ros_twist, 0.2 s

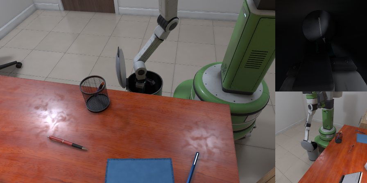R 455 -81 233, -2 -3 -100, -10 -99 3, 26. Camera 245 859 1278, 17 -66 -73, -98 -21 -4

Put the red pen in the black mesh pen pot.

twist: {linear: {x: 0.000, y: 0.000, z: 0.000}, angular: {x: 0.00, y: 0.00, z: 0.00}}
gripper: {position: 0.035}
